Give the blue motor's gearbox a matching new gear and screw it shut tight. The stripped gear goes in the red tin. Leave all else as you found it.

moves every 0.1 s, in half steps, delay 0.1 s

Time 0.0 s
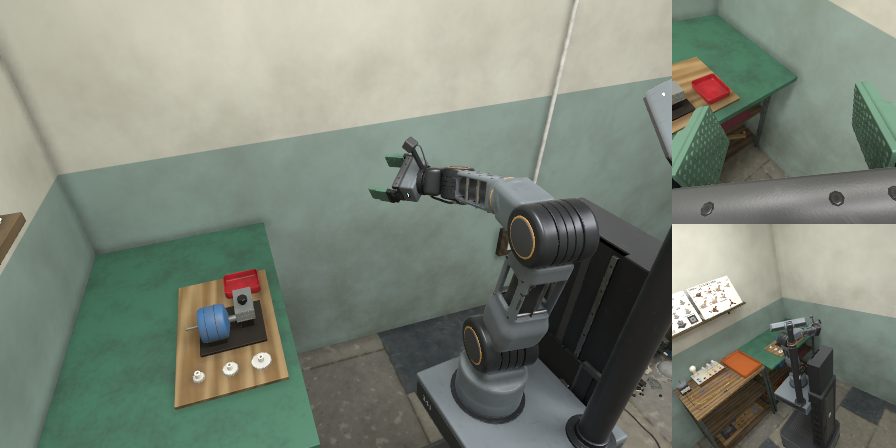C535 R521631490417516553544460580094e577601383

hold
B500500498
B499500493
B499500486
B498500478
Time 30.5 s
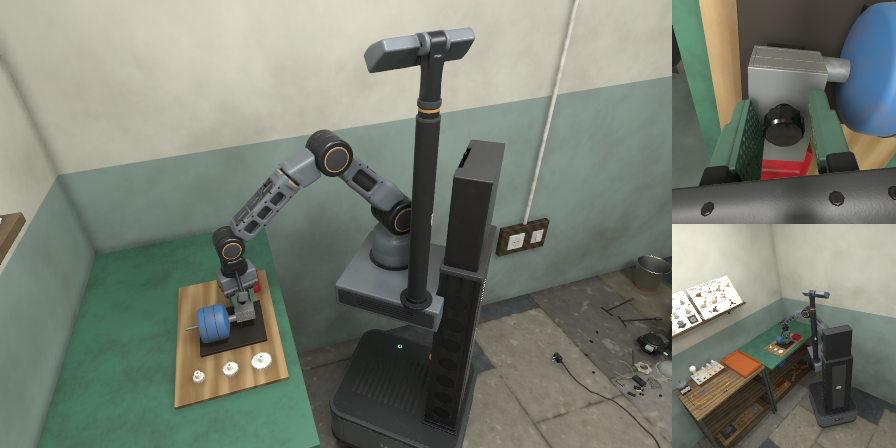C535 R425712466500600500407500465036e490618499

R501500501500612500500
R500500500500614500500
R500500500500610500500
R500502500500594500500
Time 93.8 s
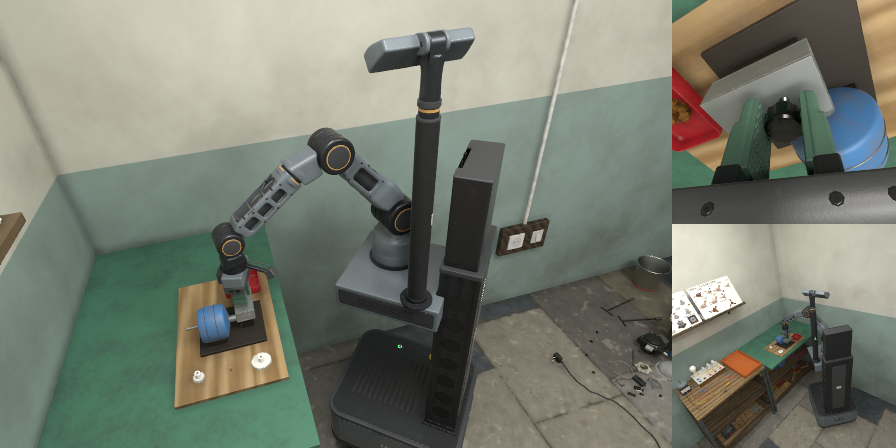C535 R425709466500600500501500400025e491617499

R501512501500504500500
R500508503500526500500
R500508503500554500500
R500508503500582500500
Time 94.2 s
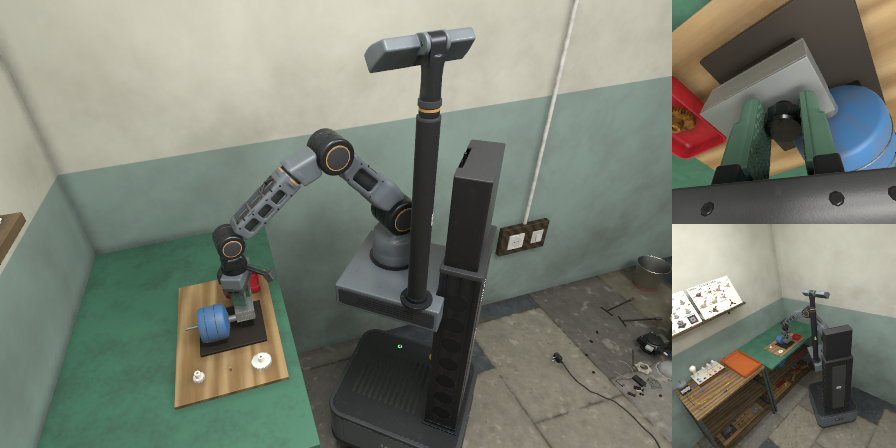C535 R425710466500600500482500402025e490617499

R500508503499600499500
R500508503499608499500
R501508501499612499500
R501508501499612499500
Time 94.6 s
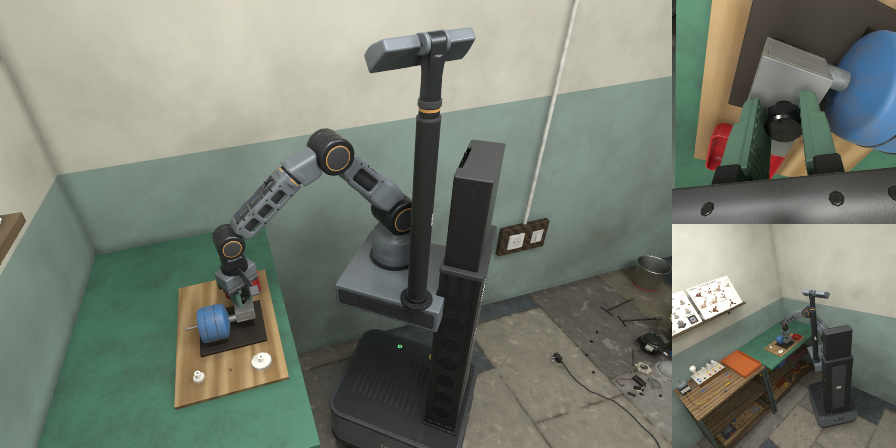C535 R425710466500600500419500441025e490617499

R501508501499610499500
R500508503500610500500
R500508503500610500500
R500508503499612499500
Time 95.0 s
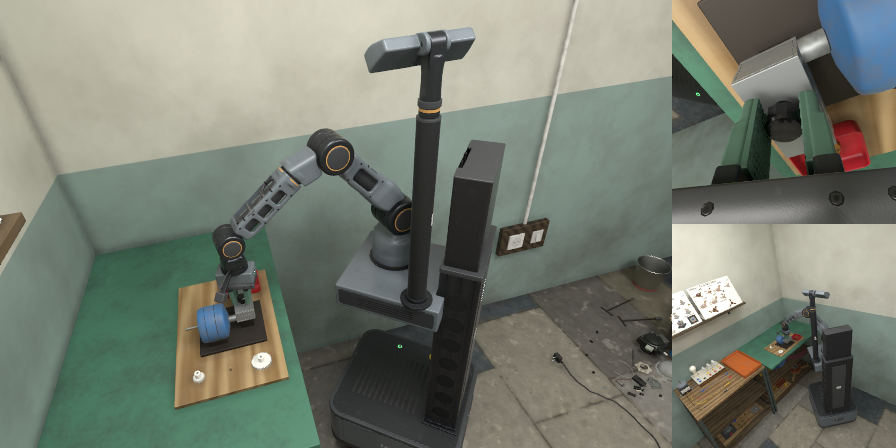C535 R425710466500600500401500517025e490617499

R500508500499608499500
R500508500500594497500
R500508500501572499500
R500508500500542500500
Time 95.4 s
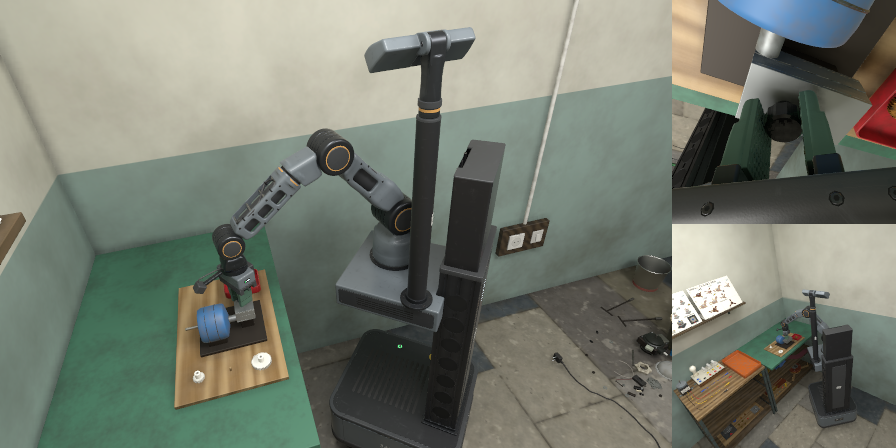C535 R425710466500600500430500571025e490617499

hold
hold
hold
R500508500501500499511
hold
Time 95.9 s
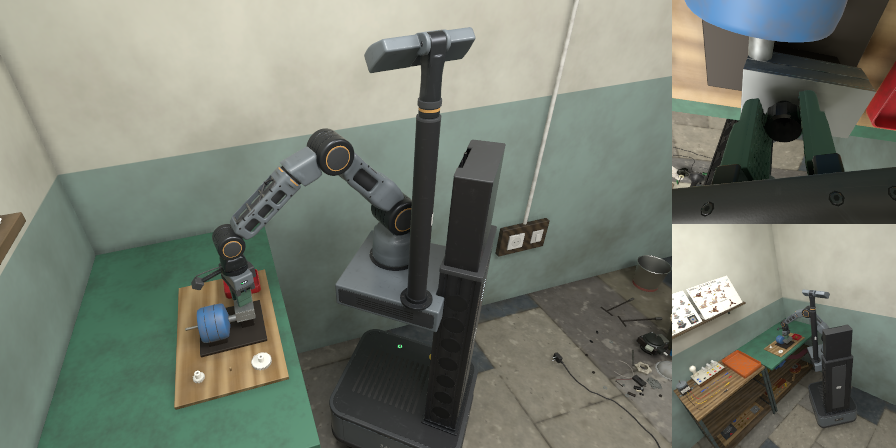C535 R425710466500600500438500579025e490617499

hold
hold
hold
hold
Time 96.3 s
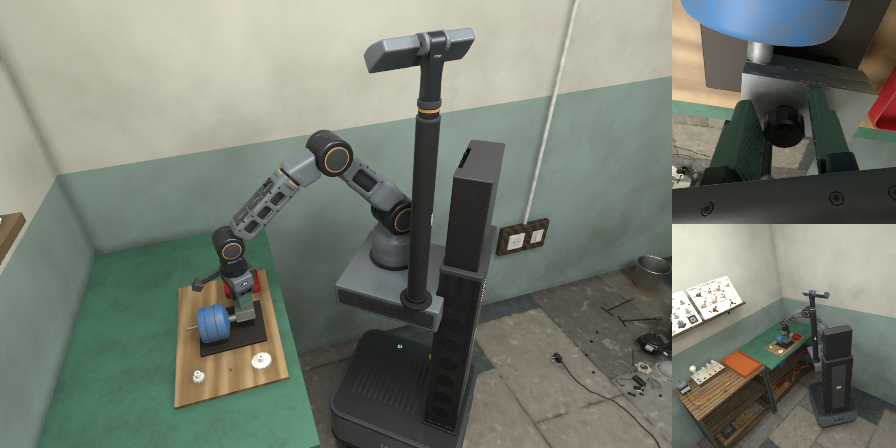C535 R425711466500600501438500579036e490618499

R500500500499486501500
R501500501499460501500
R501500501500430500500
R499500501501406499500
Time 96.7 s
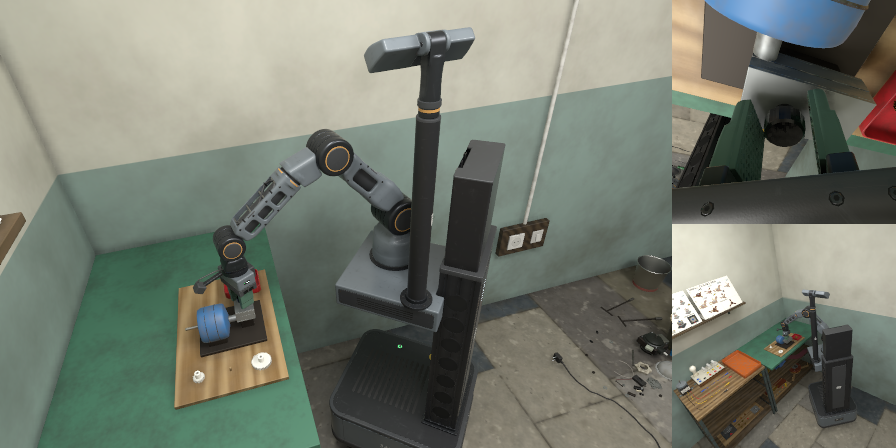C535 R425711466500600500419500559036e490617499

R499500501500392500500
R500500500500388500500
R500500500500386500500
R500500500500386500500
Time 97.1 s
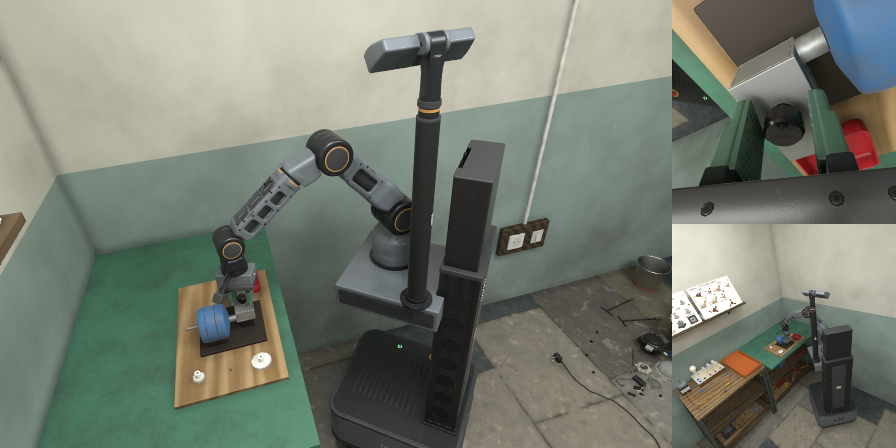C535 R425711466500600500400500493036e490617499

R500500500500386500500
R500500500500388500500
R500500500500388500500
R500500500500386500500
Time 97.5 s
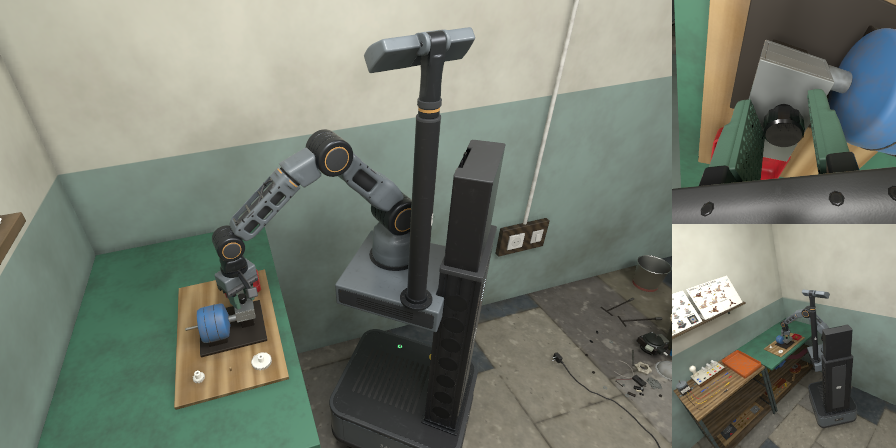C535 R425711466500600500447500415036e490618499

R501500501500386503500
R500500500500386503500
R500500500500388500500
R500500500501388499500
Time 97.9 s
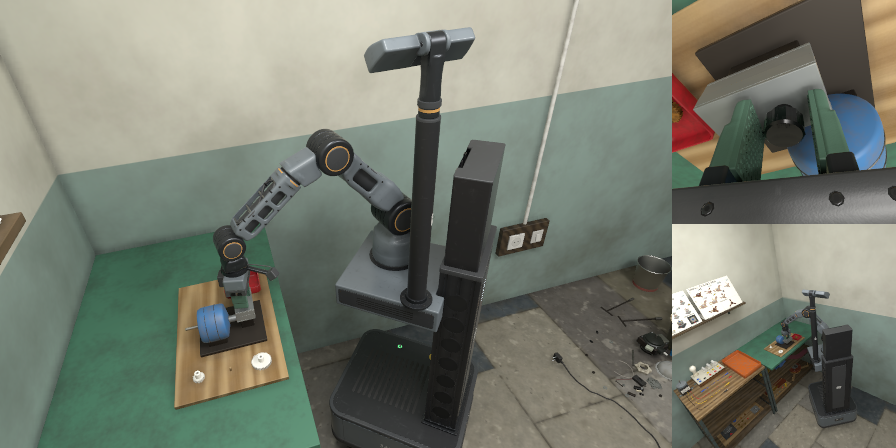C535 R425711466499600500517500401036e490617499

R500500500500388500500
R500500500500386500500
R500500500501386501500
R500500500501388501500
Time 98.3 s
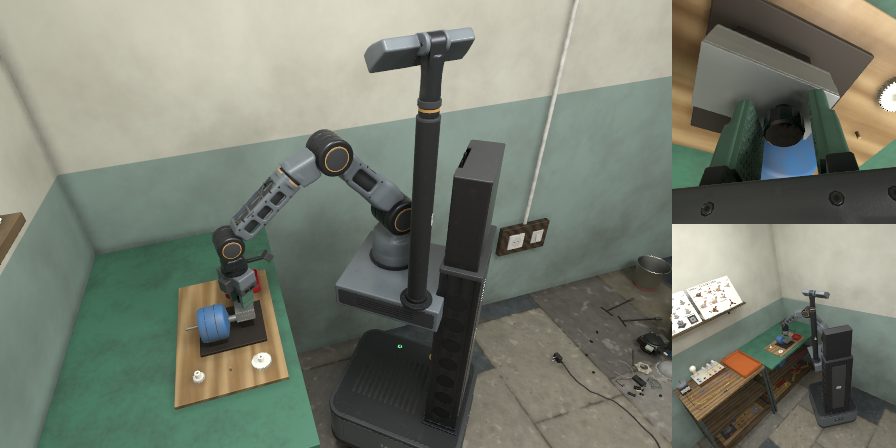C535 R425711466500600500589500455036e490618499

R500500500500386500500
R500500500500386500500
R500500500500386500500
R500500500500388500500
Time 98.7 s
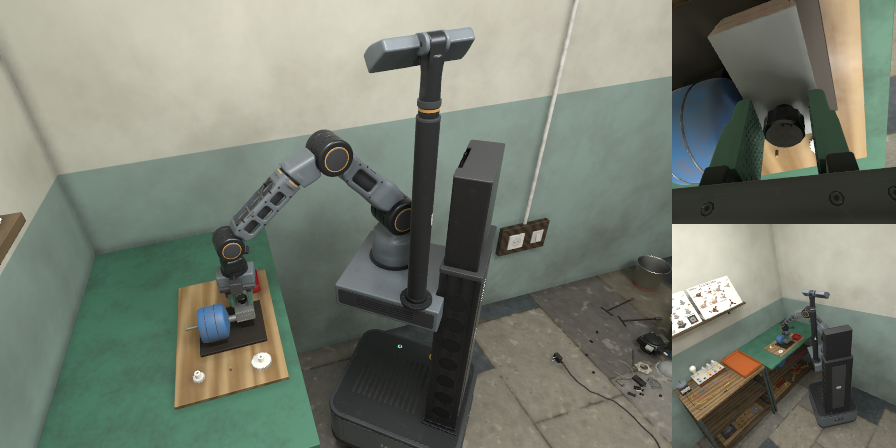C535 R425711466500600500593500536036e490618499

R500500500500386500500
R500500500500388500500
R501500501499388501500
R501500501499388501500
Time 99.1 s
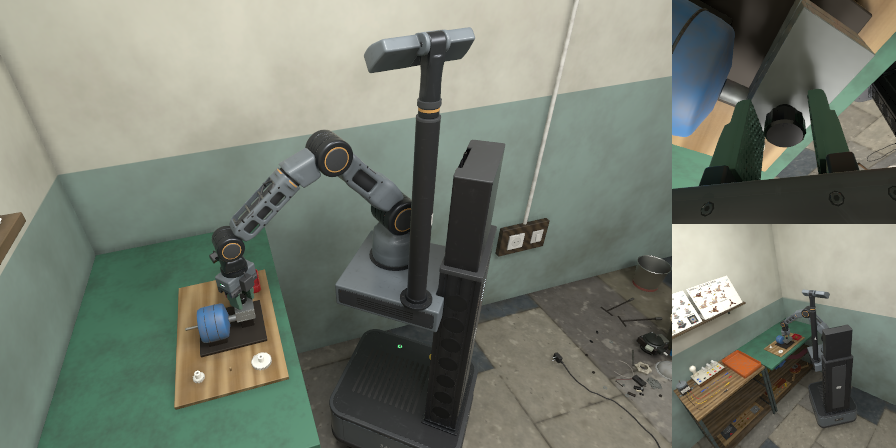C535 R425711466501600500546500589036e490618499

R500500500501396501500
R500500500501414501500
R500500500500442500500
R500500500500474500500
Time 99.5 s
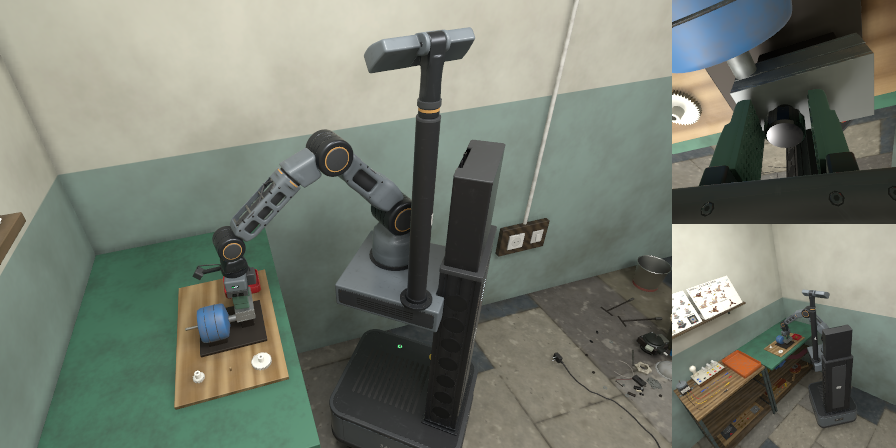C535 R425711466500600500475500597036e490618499

R500500500
hold
hold
R500500500500500500464
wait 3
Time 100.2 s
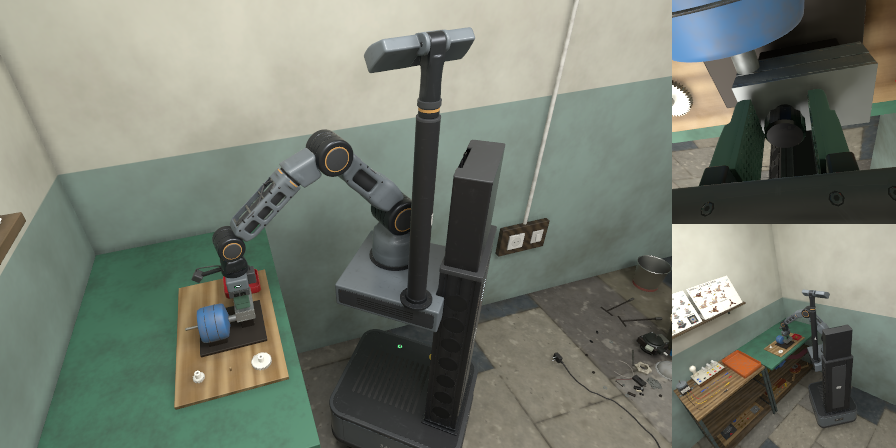C535 R425711466500600500472500596036e490618499

hold
hold
hold
hold
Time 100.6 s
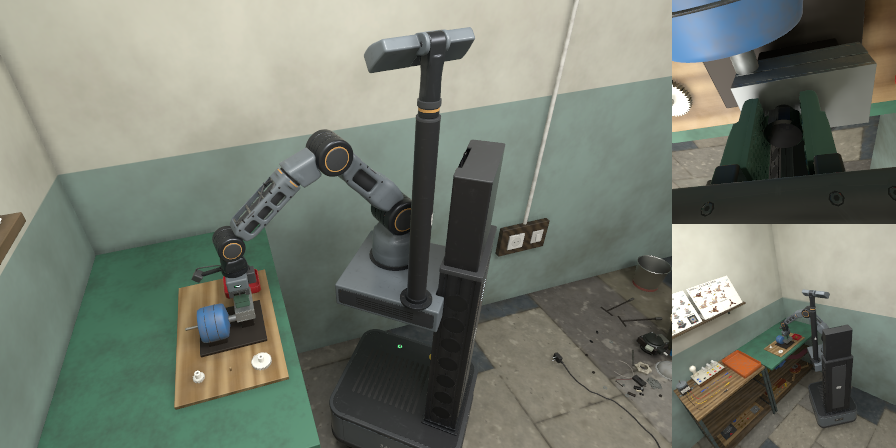C535 R425711466500600500473500596025e490618499

R500500500500514500500
R500500500500542500500
R500500500499572499500
R500500500499596499500
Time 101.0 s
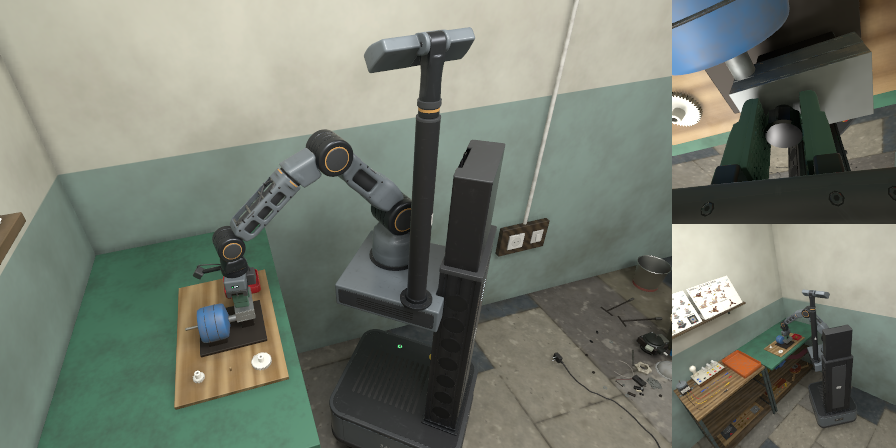C535 R425711466500600500501500600025e490618499

R500500500500606500500
R500500500500612500500
R500500500497614500500
R500500500497614500500
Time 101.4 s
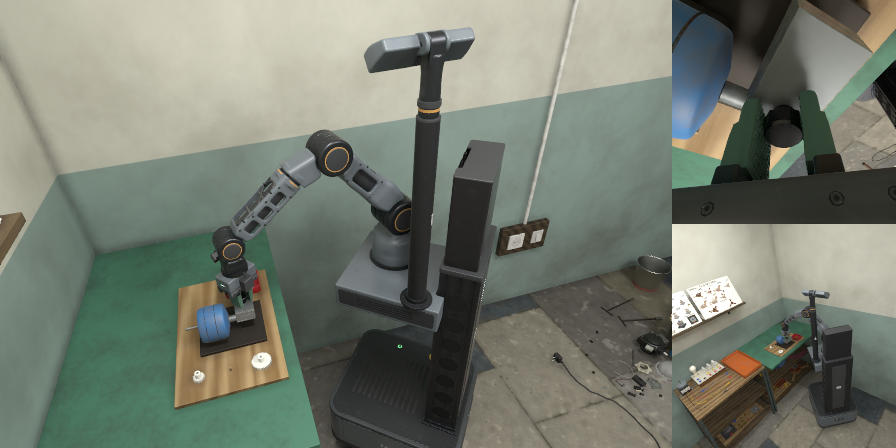C535 R425711466500600500573500568025e490618499

R500500500500612500500
R500500500500612500500
R500500500499612501500
R500500500499614501500
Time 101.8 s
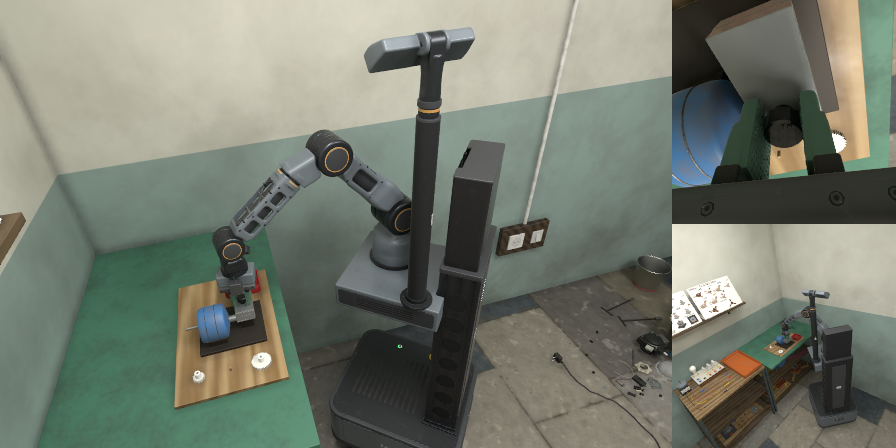C535 R425712466500600500600500492025e490618499

R500500500499614499500
R500500500500614500500
R500500500499614501500
R500500500497612500500
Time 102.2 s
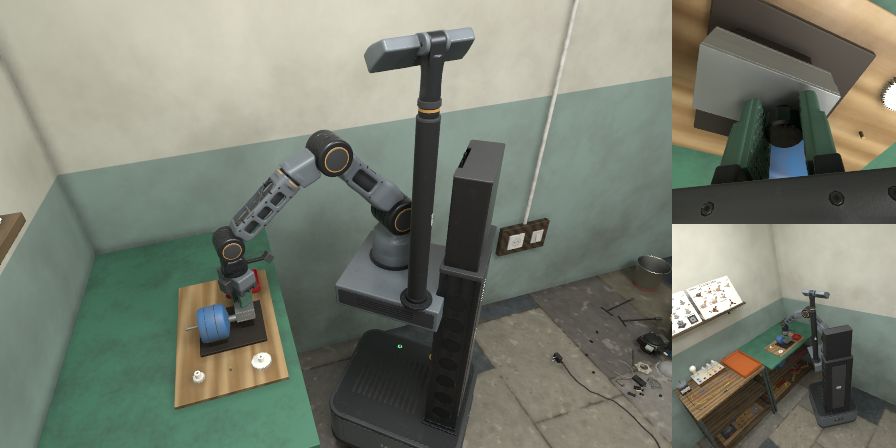C535 R425712466500600500561500421025e490618499

R500500500500612500500
R500502500500614500500
R500502500499614499500
R500502500499612499500
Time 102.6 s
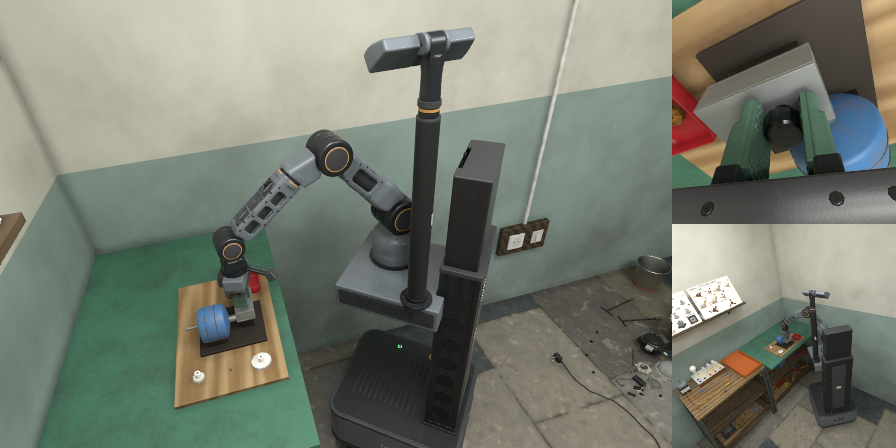C535 R425712466500600500484500401025e490618499

R500502500500614500500
R500502500500614500500
R500502500497614500500
R500502500497612500500
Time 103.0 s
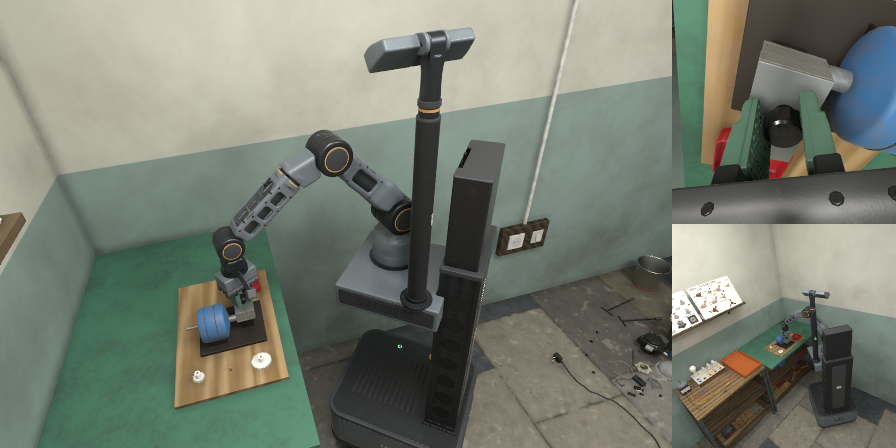C535 R425712466500600500416500446025e490618499

R500502500500614500500
R500502500500614500500
R500502500499614501500
R500502500500614500500
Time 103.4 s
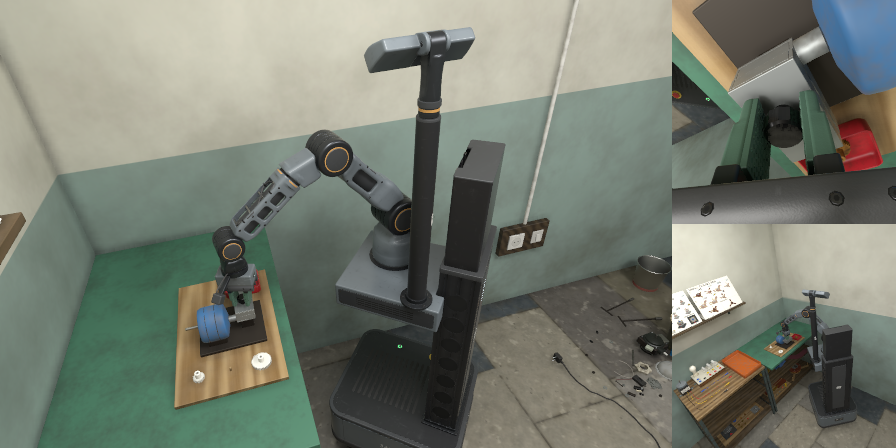C535 R425712466500600500403500525025e490618499

R500502500500604500500
R500502500500584500500
R500502500500556500500
R500502500500526500500
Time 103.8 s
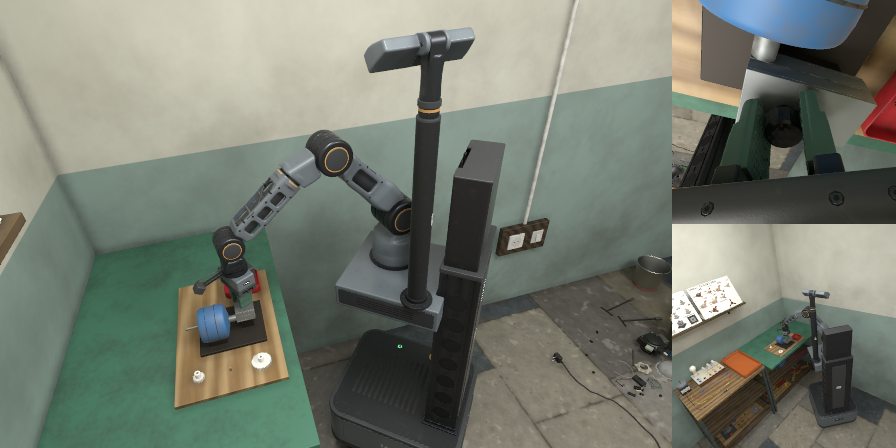C535 R425712466500600500433500575025e490618499

hold
hold
R500502500500500500511
hold
hold
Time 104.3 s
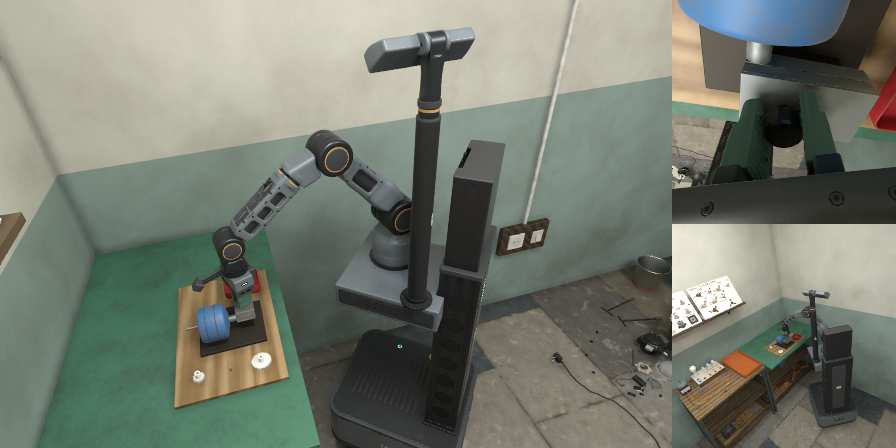C535 R425712466500600500439500579025e490618499

hold
hold
hold
R500498500499494501500
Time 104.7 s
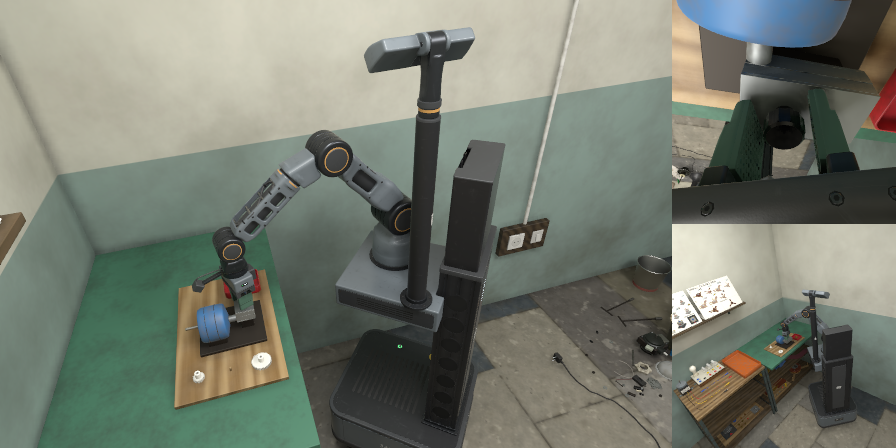C535 R425712466500600500439500579036e490618498

R500500500499472501500
R500500500500444500500
R500500500501416499500
R500500500500398500500
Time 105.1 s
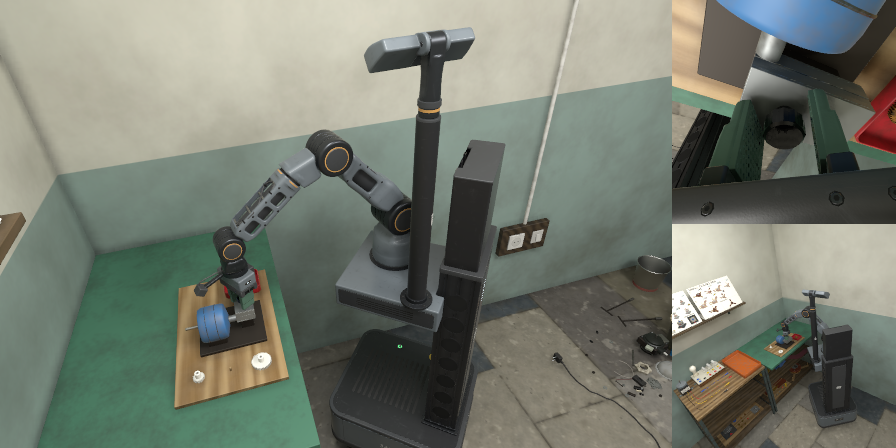C535 R425712466500600500419500559036e490618499

R500500500500390500500
R500498500500388500500
R500500500500386500500
R500500500500386500500
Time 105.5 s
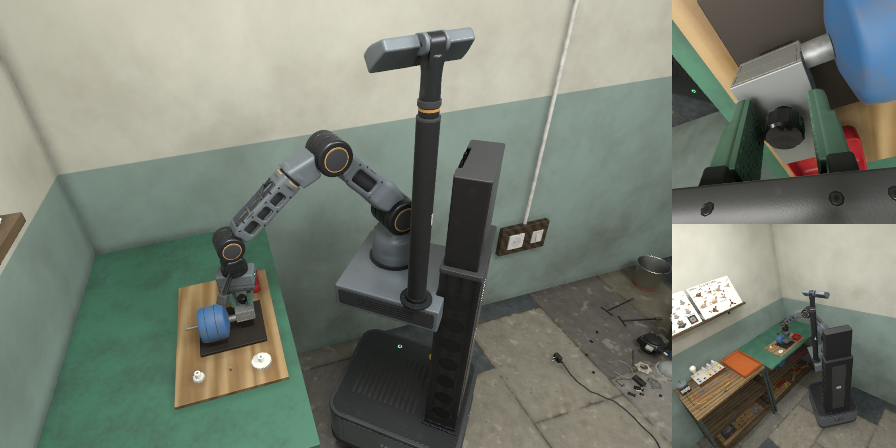C535 R425712466500600500404500472036e490618499

R500500500500386500500
R500500500499388501500
R500500500499388501500
R501498501501386501500
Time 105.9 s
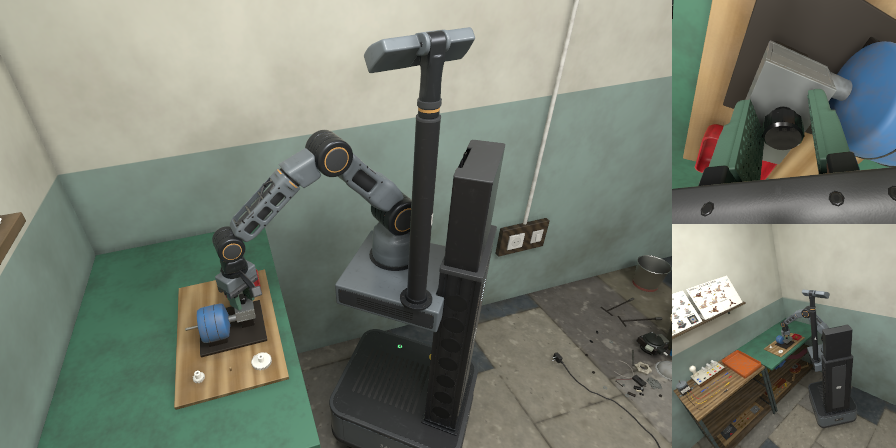C535 R425712465500600500447500415036e490618499

R501498501501386501500
R500500500500388500500
R499500501500388500500
R500500500501388501500
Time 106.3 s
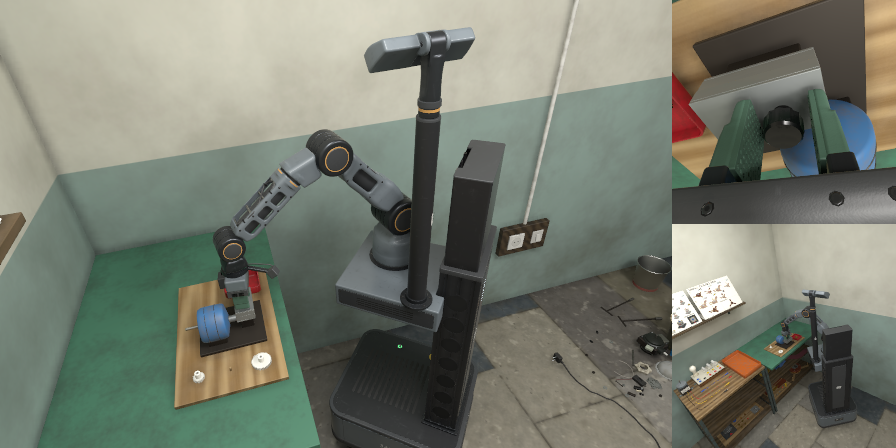C535 R425712466500600500536500407036e490618499

R500500500501386501500
R500500500500386500500
R500500500500386500500
R500500500500386500500
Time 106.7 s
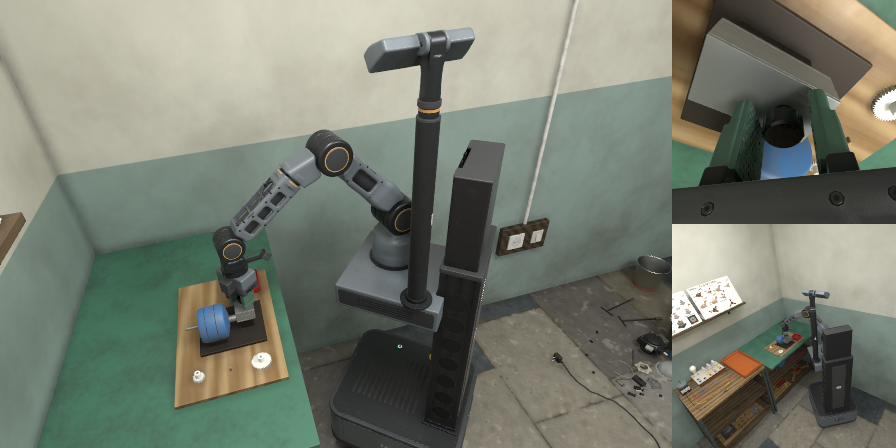C535 R425712466500600500593500464036e490618499

R500500500501386501500
R500500500501386501500
R500500500500386500500
R501500501500388500500
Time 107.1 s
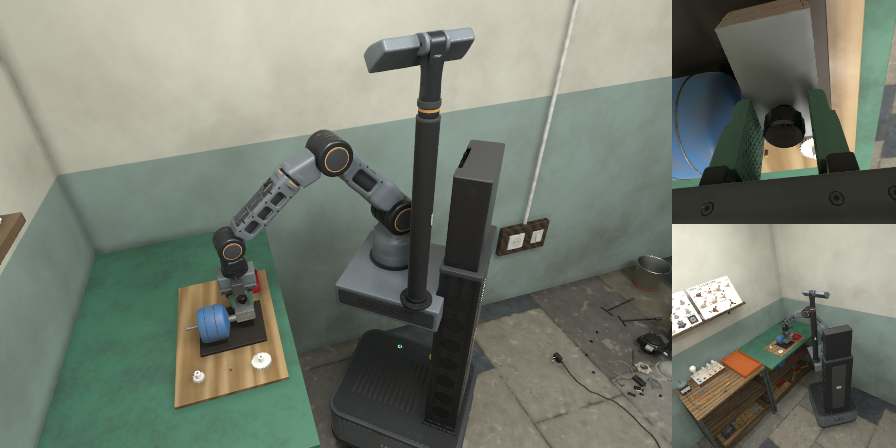C535 R425712466500600500593500536036e490618499

R500500500500388500500
R500498500501388501500
R500498500501388501500
R500500500500390500500
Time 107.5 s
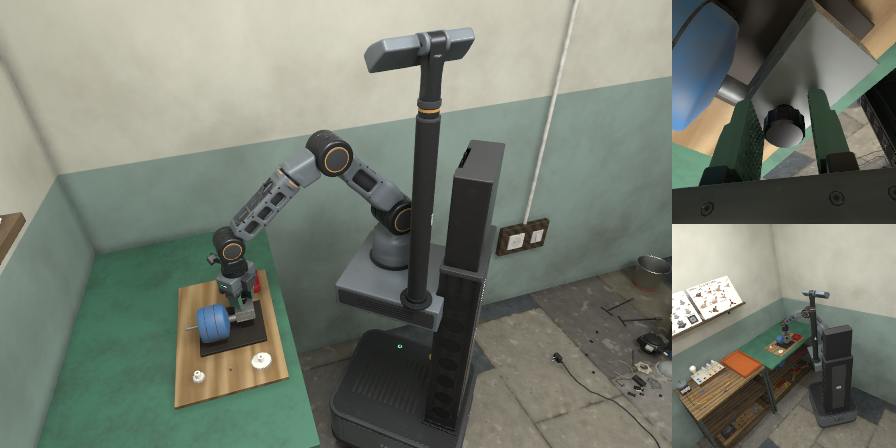C535 R425712466500600500537500593036e490618498

R500500500500406500500
R499500501500426500500
R500500500500458500500
R500500500
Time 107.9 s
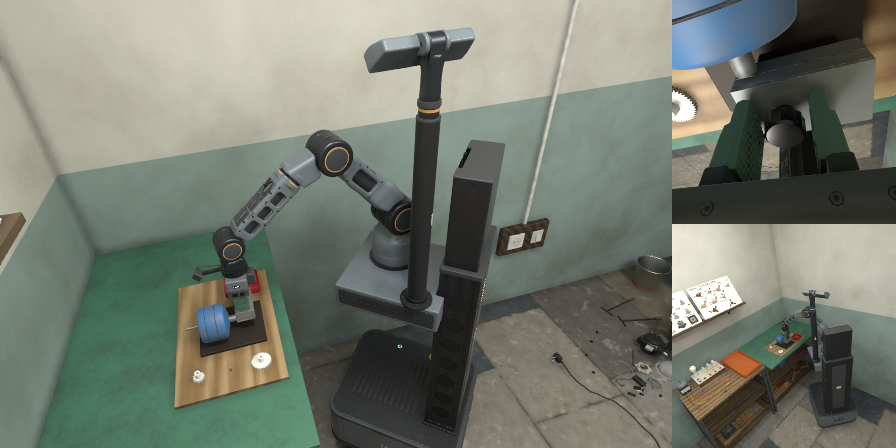C535 R425712466500600500474500596036e490618499

R500500500500498500500
hold
R501500501500500500464
hold
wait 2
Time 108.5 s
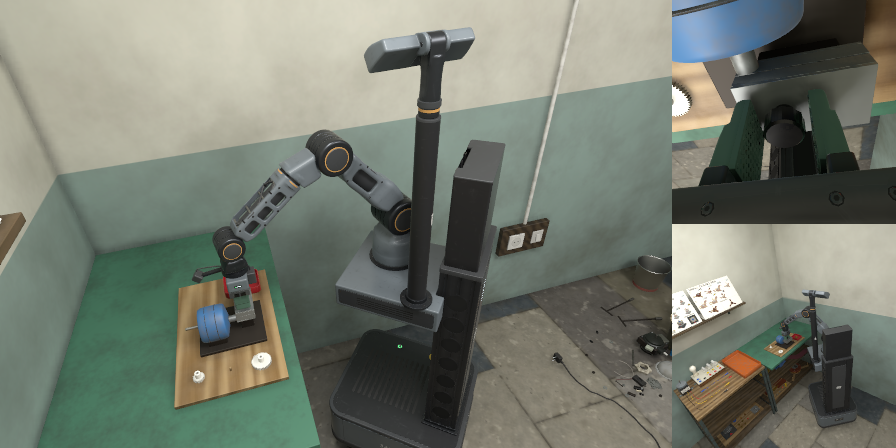C535 R425712466500600500472500596036e490618499

hold
hold
hold
hold
R500500500500504500500
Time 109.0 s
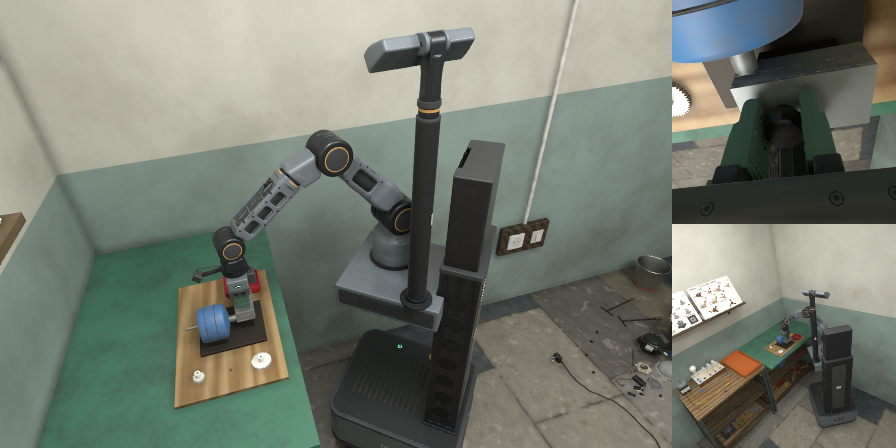C535 R425712466500600500473500596025e490618499

R500500500500528500500
R500500500500556500500
R500500500500584500500
R500500500500602500500
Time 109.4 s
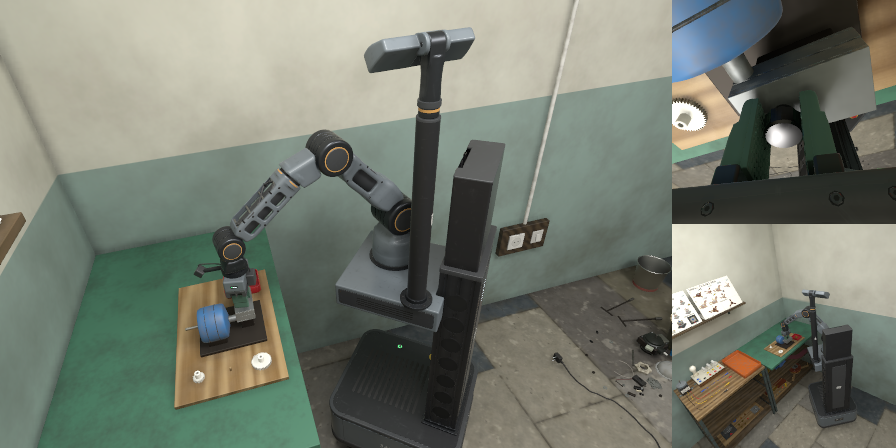C535 R425712466500600500510500600025e490618499

R500500500500610500500
R500500500500612500500
R499500501499614499500
R499500501497614500500
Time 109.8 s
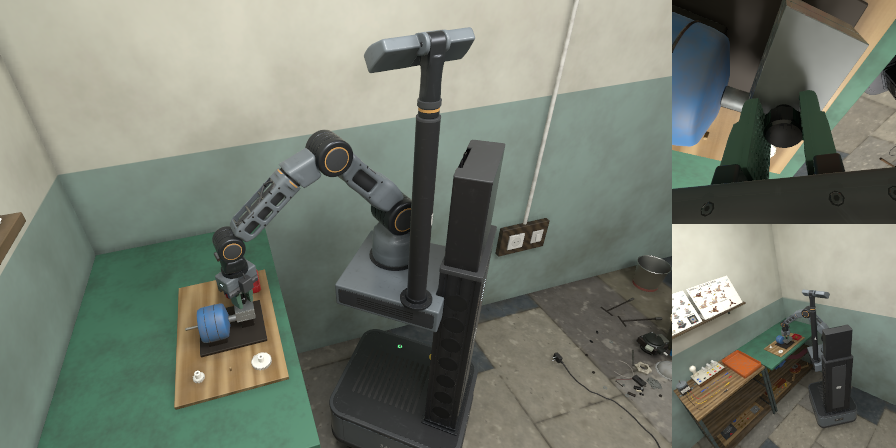C535 R425712466500600500579500561025e490618499

R499500501500614500500
R499500501500614500500
R500500500500614500500
R501500501500612500500
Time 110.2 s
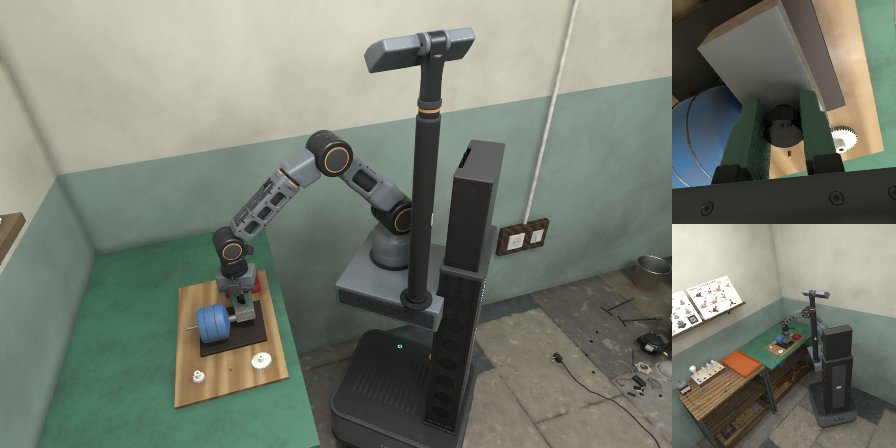C535 R425712466500600500598500482025e490618498

R501500501500612500500
R501500501500614500500
R501500501500614500500
R501500501499612499500
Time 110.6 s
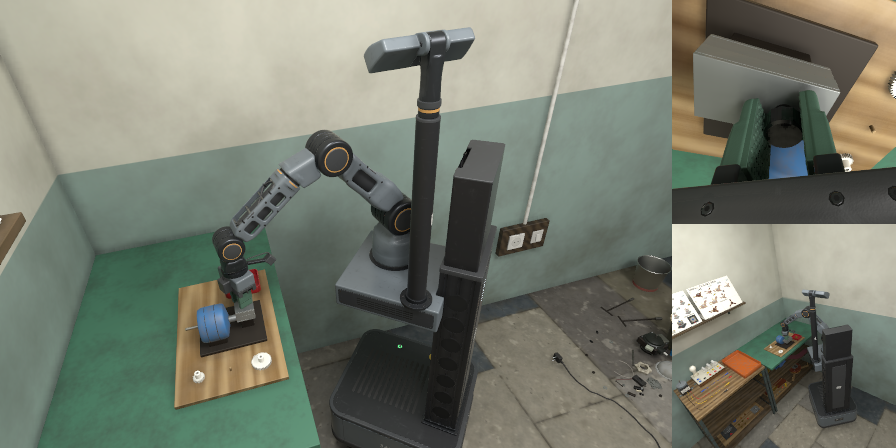C535 R425712466500600500553500415025e490618499

R501500501499612499500
R500500500500614500500
R501500499500614500500
R501500499497612500500
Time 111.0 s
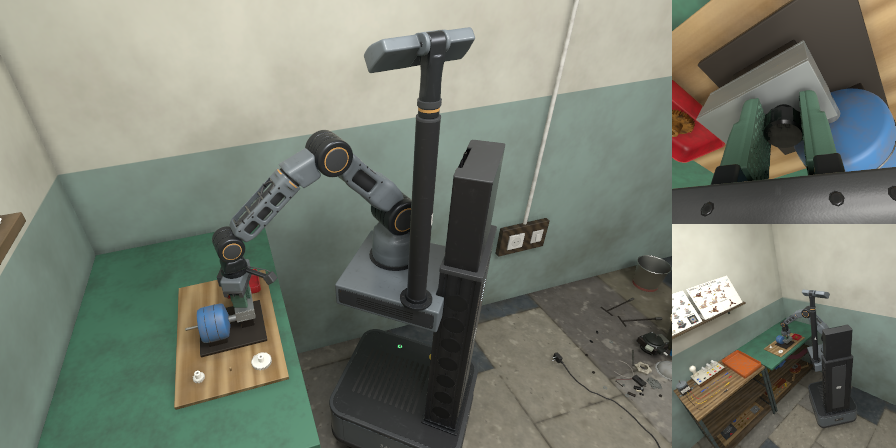C535 R425712466500600501483501401025e490618498

R501500499497612500500
R501500499499614501500
R501500499499614501500
R501500499497614500500
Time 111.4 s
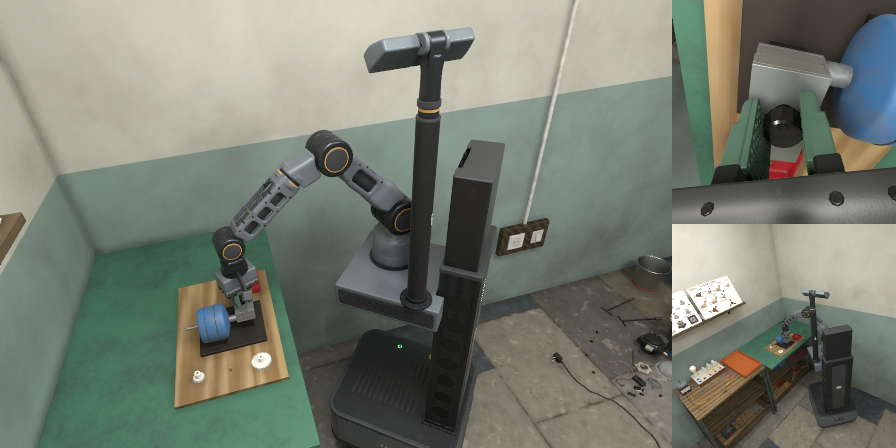C535 R425712466500600501411500455025e490618498

R501500499497614500500
R501502499499612501500
R501502499500612500500
R501502499500610500500
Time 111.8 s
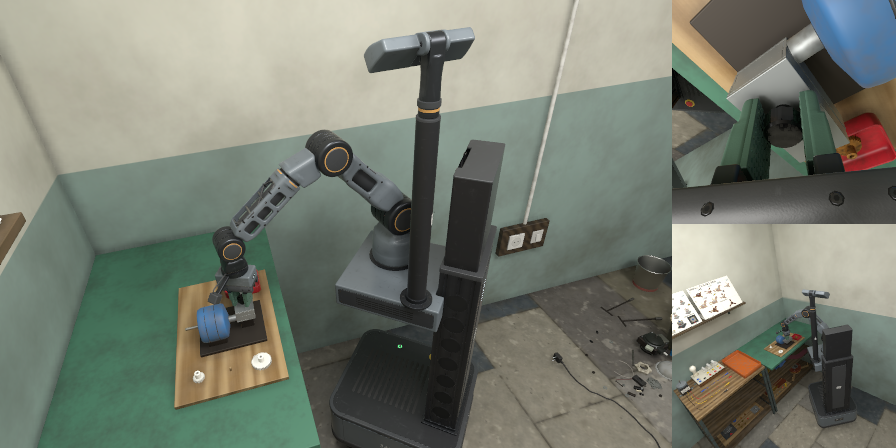C535 R425712466500600500406500535025e490618499

R501502499500594500500
R499502499500574500500
R499502499500542500500
hold
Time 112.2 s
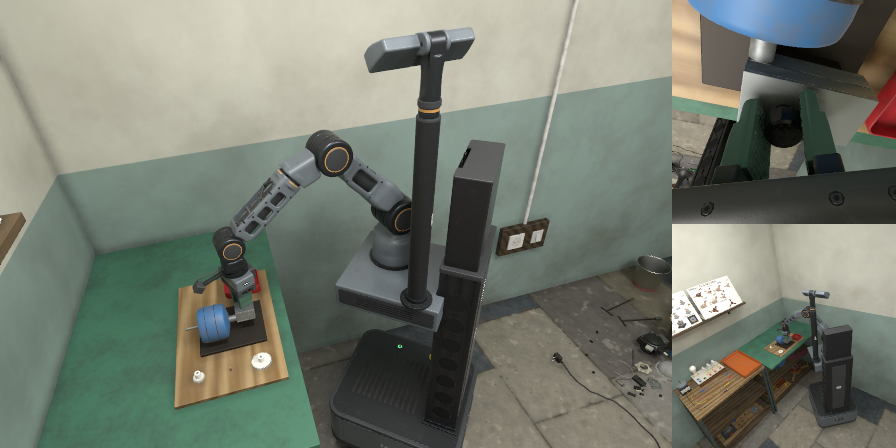C535 R425712466500600500438500578025e490618498

hold
R500502500500500500500
hold
R500502500500500500511
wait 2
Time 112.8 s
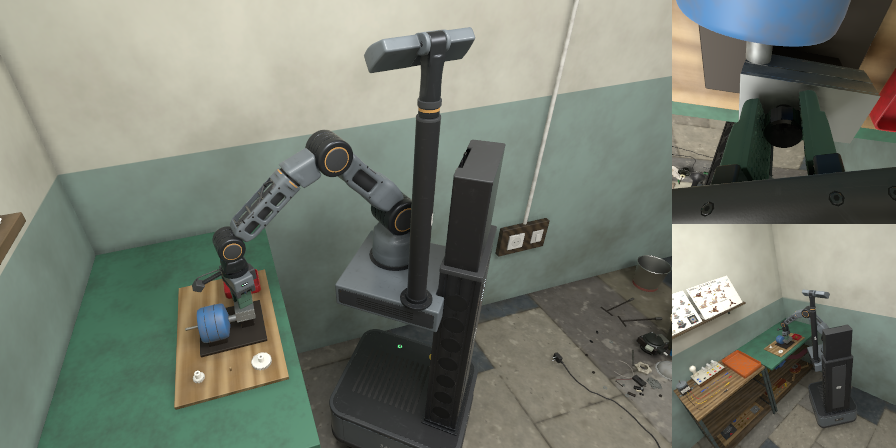C535 R425712466500600500439500579025e490618499

hold
hold
R500498500
R500498500500494500500
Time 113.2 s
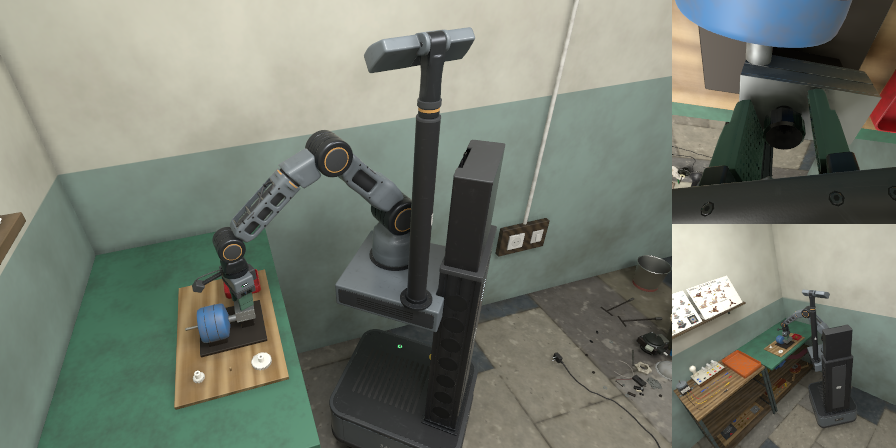C535 R425712466500600500439500579036e490618498

R500498500500472500500
R500500500500444500500
R500500500499416501500
R500500500500398500500
